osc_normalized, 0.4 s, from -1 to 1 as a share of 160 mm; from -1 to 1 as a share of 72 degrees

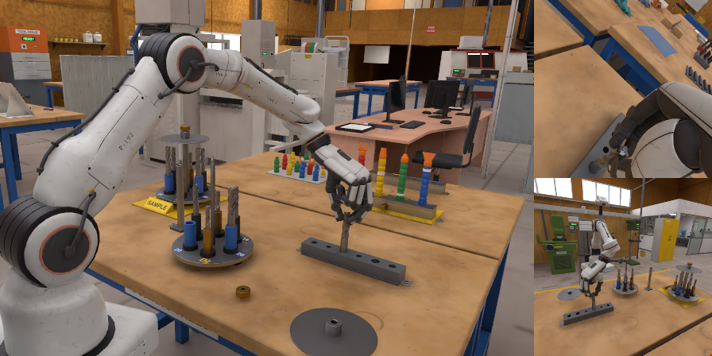R 663 -373 139, 0 0 -100, -9 -100 0, 9, tips 22 51 176, 34 82 178, 8 81 177, -14 57 89, -30 56 80. Base. Camera -402 -498 539, 91 30 -28, 32 -95 3

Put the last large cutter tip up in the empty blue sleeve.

[-0.018, 0.020, 0.244, 0.000, 0.000, 0.000, 1.00, 0.004, 0.038, -0.013, -0.001, -0.023, -0.004, -0.002, -0.019, -0.009, 0.002, 0.008, -0.033, -0.005, 0.008, -0.024, 0.000, 0.000, 0.000]
